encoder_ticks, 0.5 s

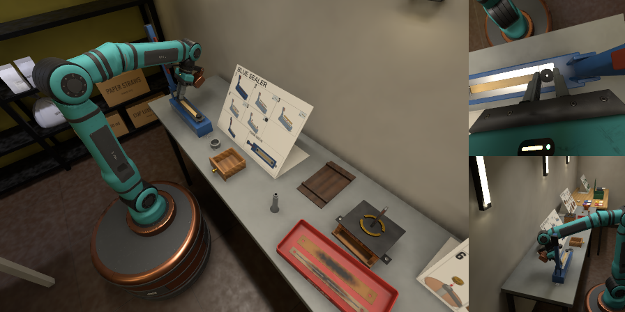R joints -4 -3 110 11 101 21, 510 72 101, -48 15 -87, 30 95 0, 25. Base. Camera -87 -796 710, 50 46 -74, 60 -80 -9
2003,2017,3299,2171,3193,2282,25,0,0,2048

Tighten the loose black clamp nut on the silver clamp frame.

2106,1907,3403,2387,2960,2882,0,0,0,2048
